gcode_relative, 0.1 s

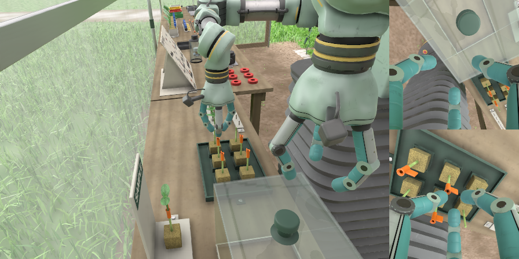R 433 -16 144, 1 0 -100, -7 -100 0, 21, tips 0 -18 146, 16 9 147, -16 9 146. L 346 335 288, 0 0 -100, 100 1 0, 54, tips 0 35 147, 30 -18 147, -31 -17 147. Base. Camera 520 596 539, -3 -84 -54, -99 8 -7

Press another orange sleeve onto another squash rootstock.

T1 G91 G1 X-6.0 Y-21.4 Z-0.2 A-0.1 B0.1 C-4.0 S21.1
T2 G91 G1 X0.0 Y0.0 Z0.0 A0.0 B0.0 C0.0 S54.3
